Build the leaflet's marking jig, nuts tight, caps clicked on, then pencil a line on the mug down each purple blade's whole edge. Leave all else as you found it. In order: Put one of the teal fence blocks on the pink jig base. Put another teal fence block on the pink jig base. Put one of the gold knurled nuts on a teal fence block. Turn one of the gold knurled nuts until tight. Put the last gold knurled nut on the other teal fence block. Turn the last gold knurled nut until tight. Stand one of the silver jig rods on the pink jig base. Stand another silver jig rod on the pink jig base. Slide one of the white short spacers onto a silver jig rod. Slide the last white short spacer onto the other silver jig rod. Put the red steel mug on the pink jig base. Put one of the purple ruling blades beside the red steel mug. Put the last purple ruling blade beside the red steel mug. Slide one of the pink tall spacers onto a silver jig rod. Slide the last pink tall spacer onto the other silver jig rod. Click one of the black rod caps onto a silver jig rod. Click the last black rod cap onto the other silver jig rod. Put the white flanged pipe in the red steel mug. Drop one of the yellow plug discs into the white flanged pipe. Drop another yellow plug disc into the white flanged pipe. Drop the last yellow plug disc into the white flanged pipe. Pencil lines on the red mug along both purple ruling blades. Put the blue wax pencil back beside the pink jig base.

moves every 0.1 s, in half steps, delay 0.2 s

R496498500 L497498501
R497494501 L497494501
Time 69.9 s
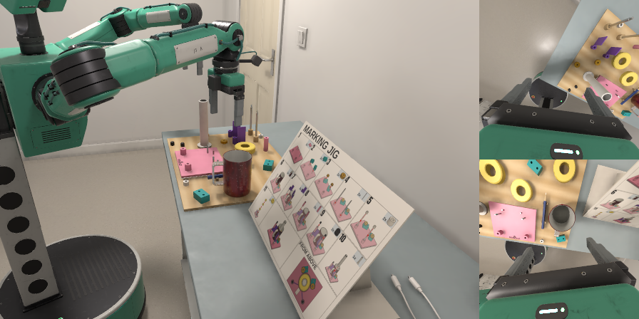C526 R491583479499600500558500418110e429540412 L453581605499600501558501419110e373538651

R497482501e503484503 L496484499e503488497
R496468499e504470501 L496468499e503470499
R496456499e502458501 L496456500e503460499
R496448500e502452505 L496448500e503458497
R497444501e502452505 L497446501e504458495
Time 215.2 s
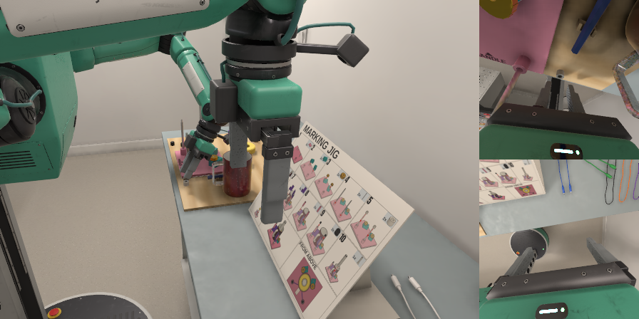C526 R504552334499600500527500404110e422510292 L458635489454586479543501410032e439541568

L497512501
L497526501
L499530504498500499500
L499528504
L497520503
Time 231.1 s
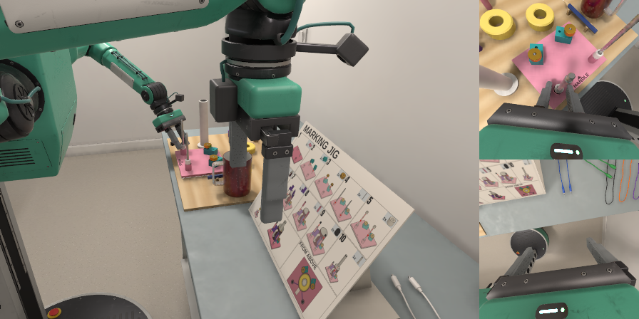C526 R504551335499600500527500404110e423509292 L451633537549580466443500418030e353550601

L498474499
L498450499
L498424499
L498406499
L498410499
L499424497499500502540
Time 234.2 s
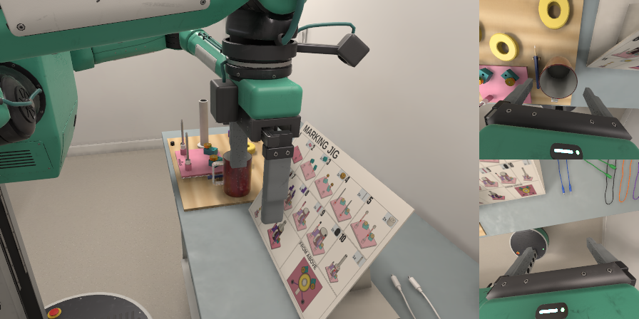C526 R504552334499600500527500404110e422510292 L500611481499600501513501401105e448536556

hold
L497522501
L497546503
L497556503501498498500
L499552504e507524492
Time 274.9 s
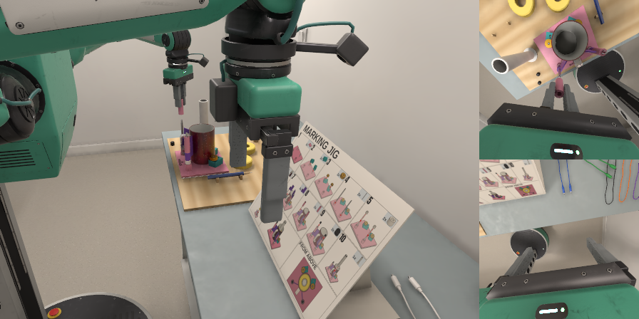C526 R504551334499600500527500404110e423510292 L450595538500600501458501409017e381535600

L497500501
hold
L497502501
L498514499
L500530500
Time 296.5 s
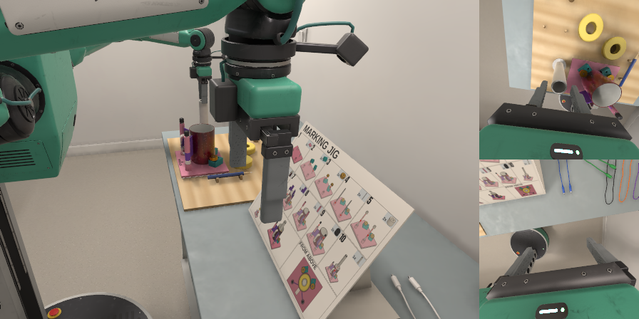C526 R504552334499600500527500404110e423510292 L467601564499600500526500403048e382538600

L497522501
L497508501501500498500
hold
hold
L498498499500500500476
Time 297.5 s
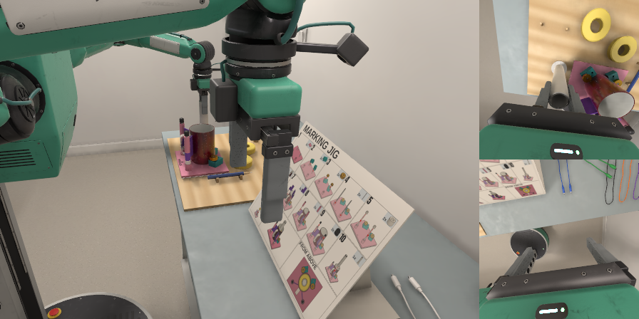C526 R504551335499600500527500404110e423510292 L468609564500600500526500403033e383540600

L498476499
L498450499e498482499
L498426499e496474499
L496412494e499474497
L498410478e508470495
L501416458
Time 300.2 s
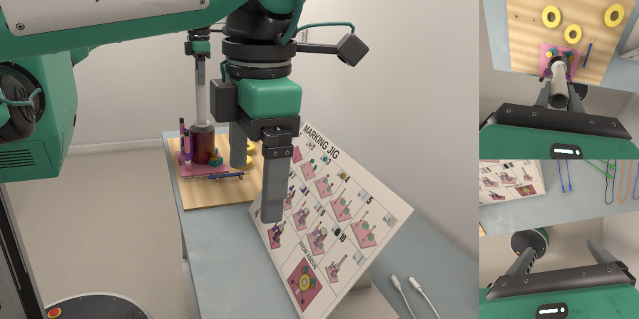C526 R504552334499600500527500404110e422510292 L470572527500600501526501404033e402521591

L497566501
L497584501
L497586501e509532504
L497578501e507526503
L496562500
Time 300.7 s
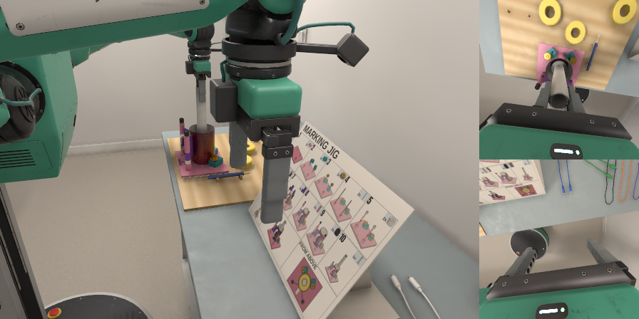C526 R504552334499600500527500404110e423510292 L470591527499600501526501404033e404528592

L496548500
L497534501
L497524501
L497512501
hold
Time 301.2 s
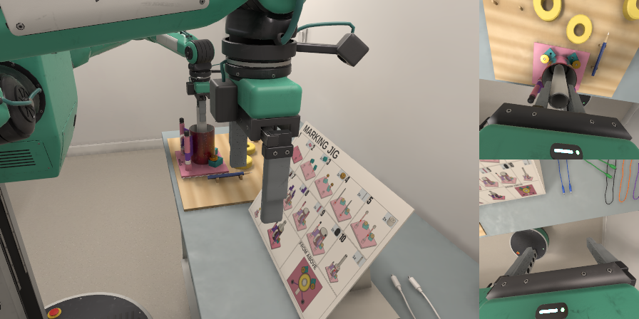C526 R504552334499600500527500404110e422510292 L469604527500600500526501403033e405534593

hold
L497500501501500498513
hold
hold
hold
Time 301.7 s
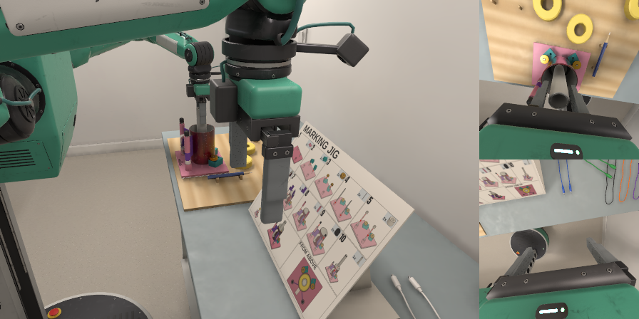C526 R504552334499600500527500404110e423510292 L469604527500600501526501403046e405534593

L498486499
L498462499
L497444501
L497434501e495468496
L502444505500500500540
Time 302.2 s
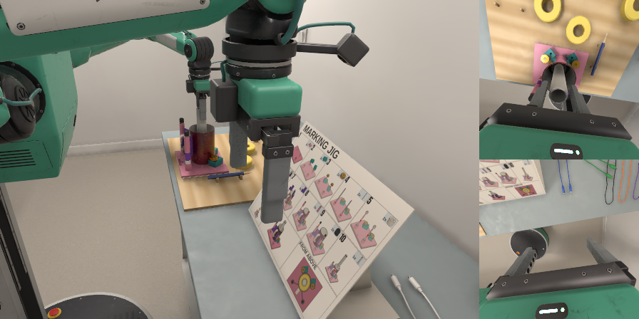C526 R504552334499600500527500404110e422510292 L469597527500600501526501403046e404532593

L515464512500500500540
L523486519499500502540
L526500523500500500526
L526506523
L526508521500500500500
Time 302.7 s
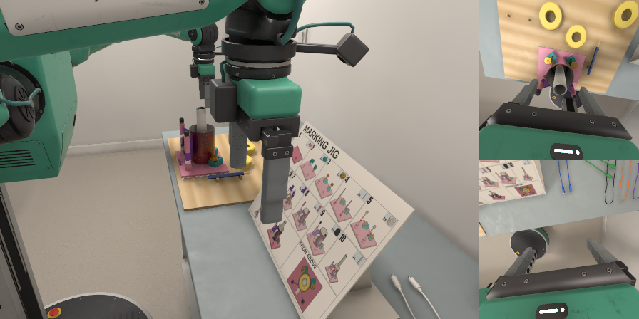C526 R504552334499600500527500404110e423510292 L474589531500600501526501403086e404528592

L529522524
L536546529
L546568537e527526491
L557584543e532532489
L560590546e535540487
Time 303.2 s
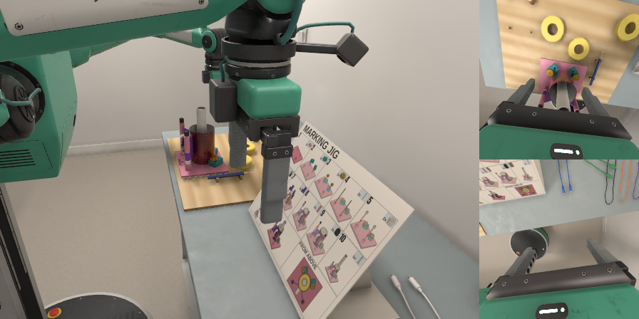C526 R504552334499600500527500404110e422510292 L484599538499600501526501403097e409532591

L561592547e538544484
L558586545e542542480
L553580541e538538478
L543566533
L533550525
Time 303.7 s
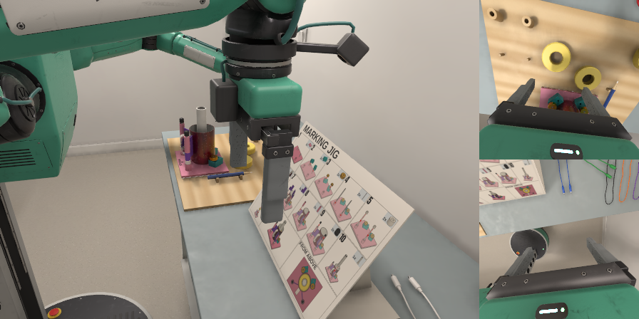C526 R504552334499600500527500404110e422510292 L501624550499600501526501403097e419543586

L525534520
L514522514500500500500
L506512507
hold
hold
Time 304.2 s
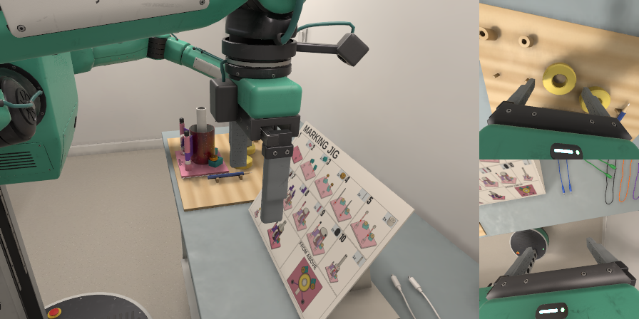C526 R504552334499600500527500404110e422510292 L507633555499600501526501403097e423549583

hold
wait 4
L497512501
L499526502
L499532502
L498528499499500497500
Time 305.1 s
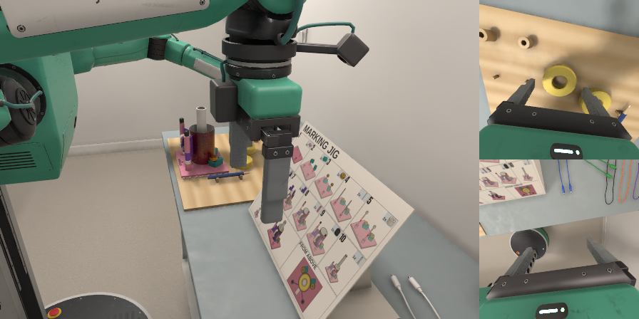C526 R504552334499600500527500404110e422510292 L507635555499600501526501403097e424551583

L498518499
L497510501
L497504501500500500500
hold
hold
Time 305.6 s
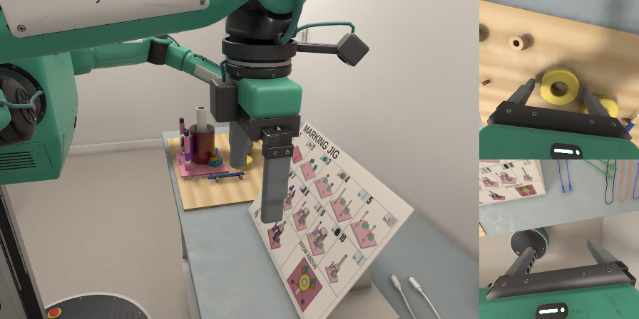C526 R504551334499600500527500404110e422510292 L507641555500600500526500403097e424553582

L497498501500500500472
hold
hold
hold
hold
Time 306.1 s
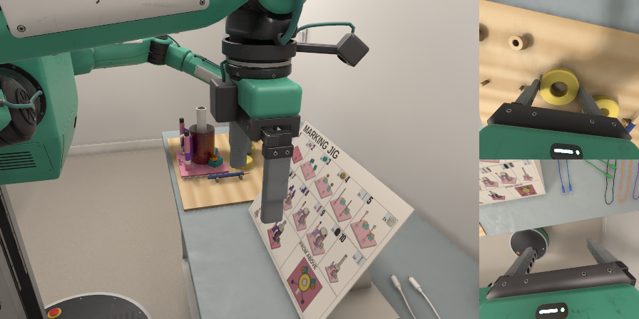C526 R504552334499600500527500404110e422510292 L507641555500600500526500403078e424553582

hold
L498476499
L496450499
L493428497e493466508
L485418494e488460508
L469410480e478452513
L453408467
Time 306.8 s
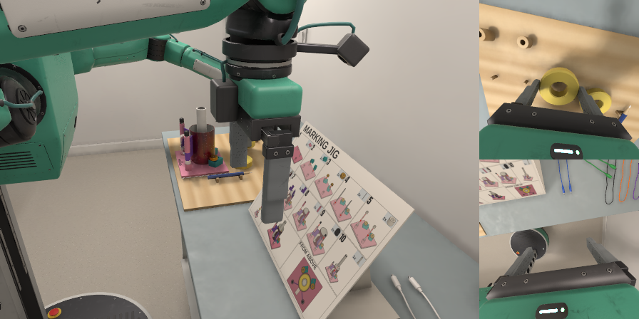C526 R504551334499600500527500404110e422510292 L507629554500600500526500403079e421546584

L443404464
L442402461
L442402461e470456510
L444406462
L449416466
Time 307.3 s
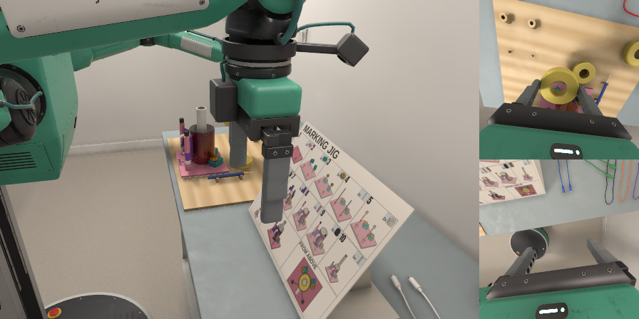C526 R504551334499600500527500404110e422511293 L494604545501600500526500403078e411534589

L456428470
L459450474
L461472474
L467488479e493490502
L471494480e496492500
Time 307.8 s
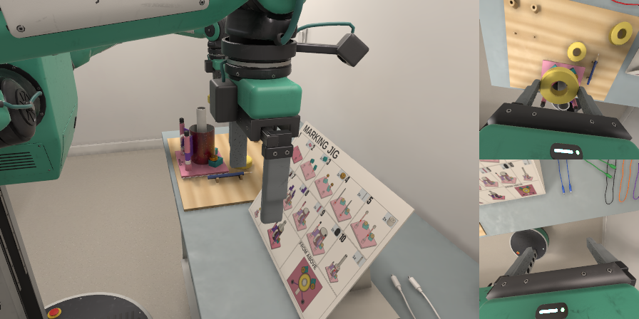C526 R504552334499600500527500404110e422510293 L482585536500600500526500404078e405528591

L464494476e493494502
L457492471e490494503
L461496474
L470504482
L484512492
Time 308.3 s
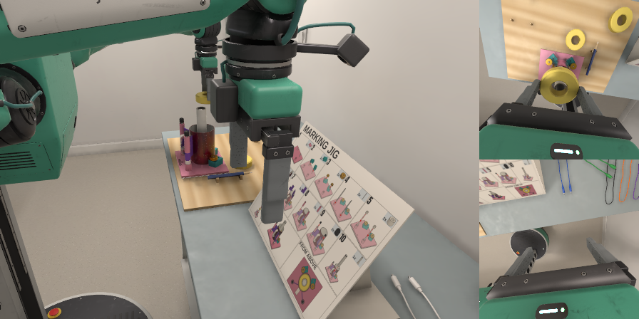C526 R504552334499600500527500404110e422510293 L472584529500600500526500404078e403526592

L494514498
L498510499
hold
hold
hold
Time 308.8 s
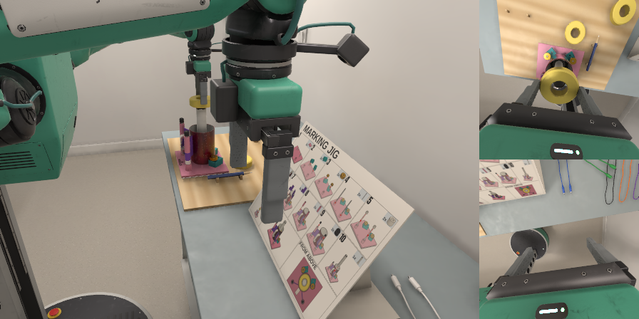C526 R504552334499600500527500404110e422510293 L470586527500600500526500404078e403527592

L497512501
L497526501
L497534501
L497538501
L497552501
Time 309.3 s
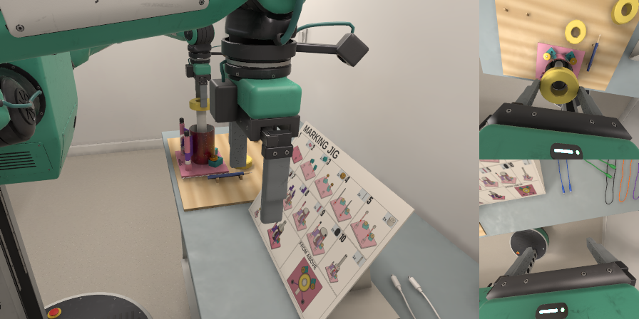C526 R504552334499600500527500404110e422510293 L470590527500600500526500404078e403529592

L497562501e508522501
L497558501e509518499
L497544501
L497534501
L497524501
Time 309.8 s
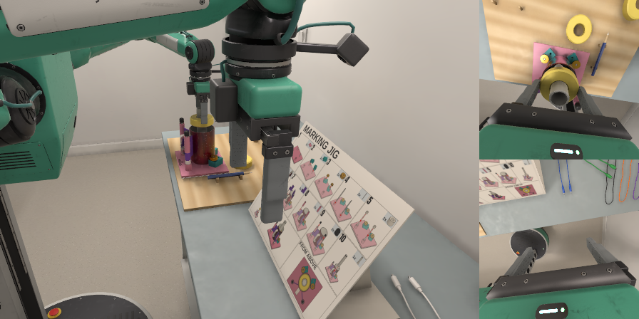C526 R504552334499600500527500404110e422510293 L469605527499600500526500403078e405535593

L497512501
hold
hold
L498498499500500500513
hold
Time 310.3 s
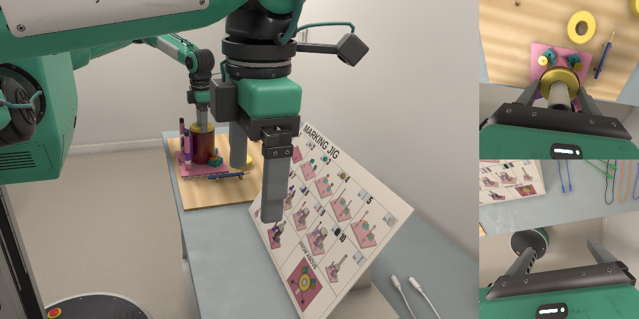C526 R504552334499600500527500404110e422510293 L469610527500600500526500403078e405536593

hold
hold
L497496501
L497482501
L499470502501500498506
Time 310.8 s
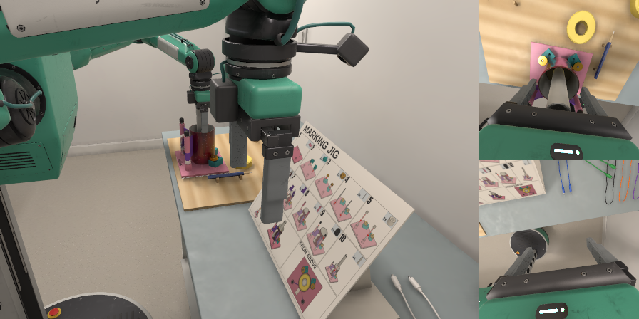C526 R504552334499600500527500404110e422510293 L469609527499600500526500403091e406536592

L504482501
L513498501500498500500
L532506499499494502500
L548506499500492500500
L552504498500492500500e538494480
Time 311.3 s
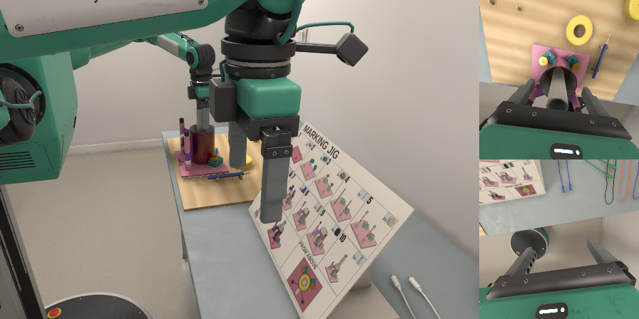C526 R504551334499600500527500404110e422510293 L472606527500600500527500404097e408535591

L546502498500494500500
L539502500501494498500
L536510501499494497500
L545538500498494499500
L554566499500492500500
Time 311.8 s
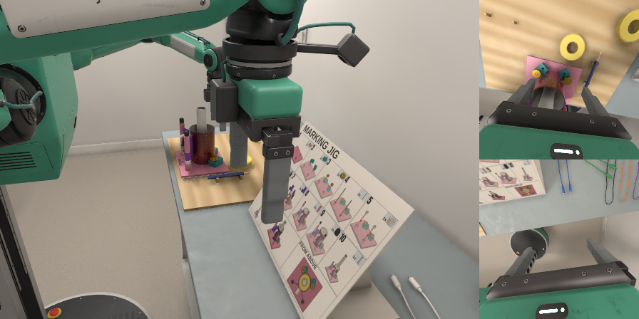C526 R504552334499600500527500404110e422510293 L485608527500600501534501406097e417535586

L556578500500490500500
L554576499501492498500e549536465
L543564499501494498500e539528470
L530550501501496498500
L516534502
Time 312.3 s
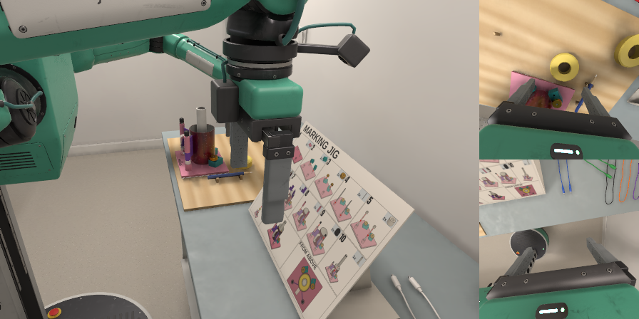C526 R504552334499600500527500404110e422511293 L500626526499600500541501409097e429545578

L504522501
hold
L497502501500498500500
hold
hold
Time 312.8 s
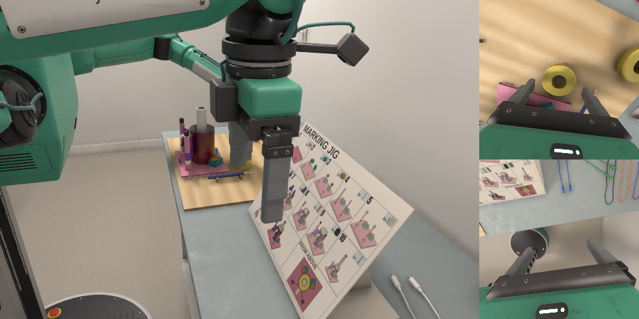C526 R504551334499600500527500404110e422511293 L503633526500600500542501409097e431548577

L497512501
L497526501
L497532501
L497528501
L497520501
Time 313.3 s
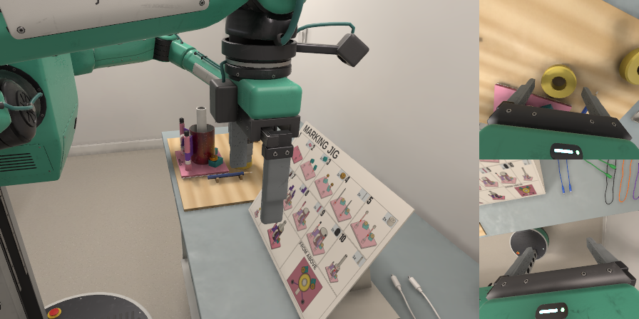C526 R504552334499600500527500404110e422511293 L503637526499600500543501410097e432551576

L497512501
hold
hold
L497498501498500499473
hold
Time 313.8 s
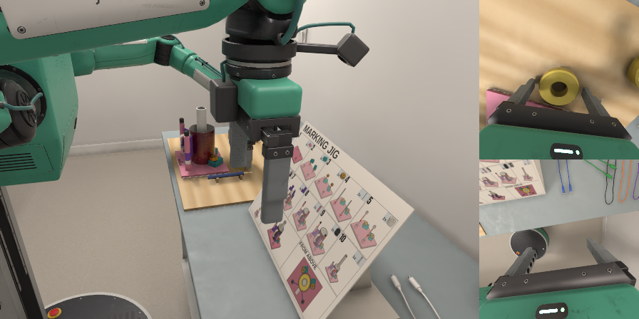C526 R504552334499600500527500404110e422511293 L503641526499600500543501409097e432552576

hold
hold
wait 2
L497476501
L497448501e499470504
L497420501e497456503
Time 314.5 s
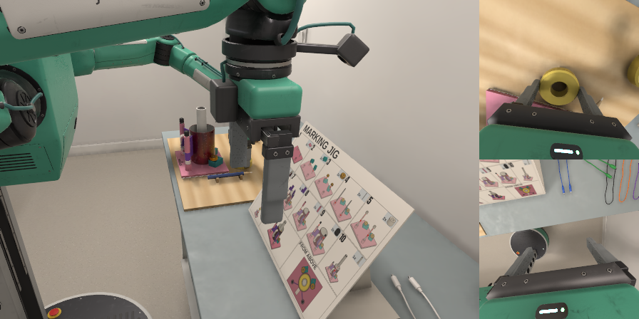C526 R504552334499600500527500404110e422511293 L503641526499600500542500409078e431552576

L496400500e494452504
L496390500500500500500e489454507
L496388500e490450503
L487400501500502500500
L473412503500504500500
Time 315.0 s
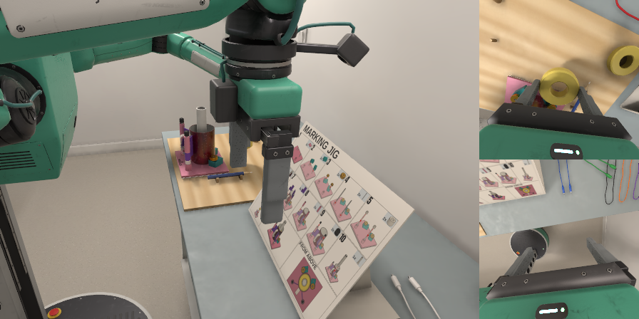C526 R504552334499600500527501404110e422510292 L503616526500600500543500410078e428538579

L456418505500506500500
L443420504500508500500
L443430504499508502500e463466518
L454442502499506502500
L465460502499504502500
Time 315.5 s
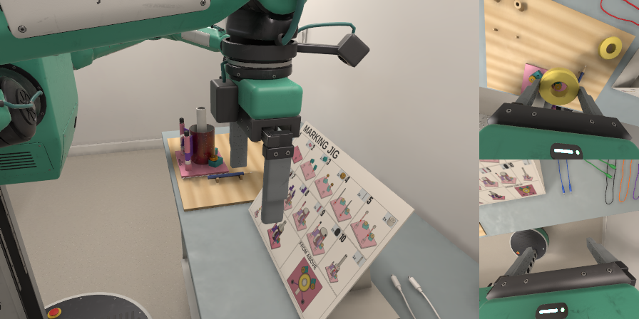C526 R504552334499600500527500404110e422510292 L493593527500600500538500407078e418528584

L469474503500504500500
L463484503500506500500
L450490502500508500500
L437492502500508500500
L432492504499508502500
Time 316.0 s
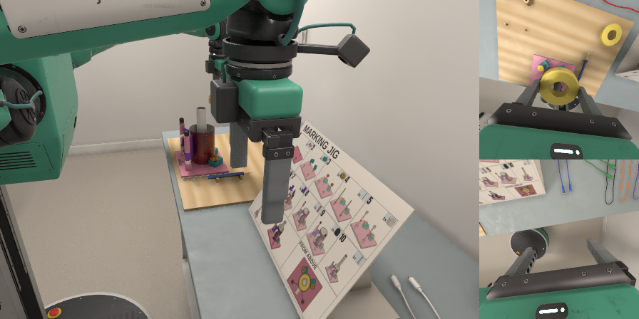C526 R504552334499600500527501404110e422510292 L483585527500600500533500406078e411526588

L445498505499508502500e466500515
L463508503500506500500
L482514502
L494514500
L498508499499500502500
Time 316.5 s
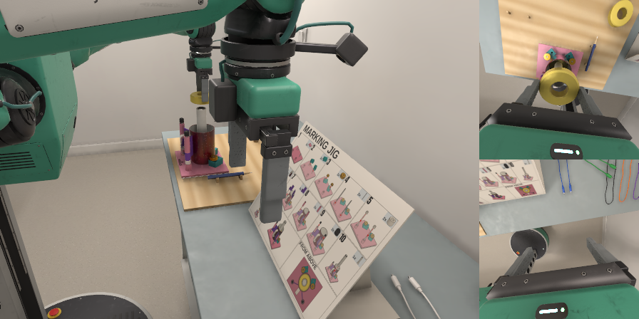C526 R504552334499600500527500404110e422510293 L469585527500600500526500404078e402527592

L497502501
hold
hold
L497512501
L498528499
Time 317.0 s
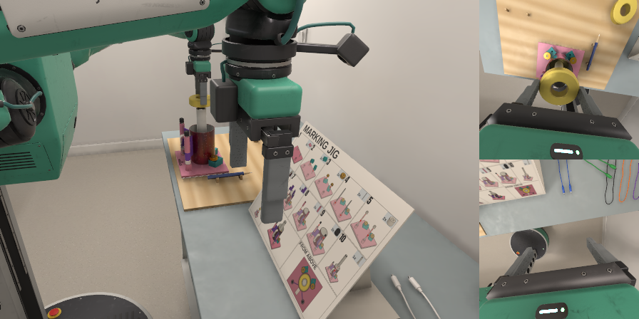C526 R504552334499600500527500404110e422510293 L469586527499600500526500404078e403528592

L497536501
L497538501
L496552500
L497562501e508520501
L497558501
